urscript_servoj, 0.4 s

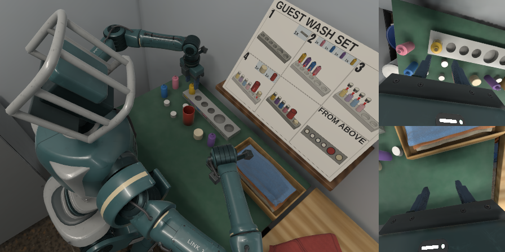R joints 116 78 -110 139 -91 85 -119, 327 -275 132, 17 0 -99, 0 -100 0, 64. L joints 92 33 -90 83 89 -89 49, 542 164 118, 6 0 -100, -1 -100 0, 50. Torso joints 282. Base. Camera -4 -470 939, 38 44 -81, 79 -61 4
servoj([2.0229, 1.3571, -1.9181, 2.4347, -1.5832, 1.4767, -2.0746]) # right
rq_move(106) # right
servoj([1.6093, 0.5784, -1.5685, 1.4506, 1.5527, -1.5534, 0.8623]) # left
rq_move(138) # left
set_torso([0.282])
set_base([0.000, 0.000, 0.0000])

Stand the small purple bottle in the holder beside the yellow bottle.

servoj([2.0271, 1.3569, -1.9146, 2.4338, -1.5769, 1.4809, -2.0756]) # right
servoj([1.6494, 0.5786, -1.5918, 1.6551, 1.5112, -1.5185, 1.0677]) # left
rq_move(133) # left
set_torso([0.280])
set_base([0.000, 0.000, -0.0001])
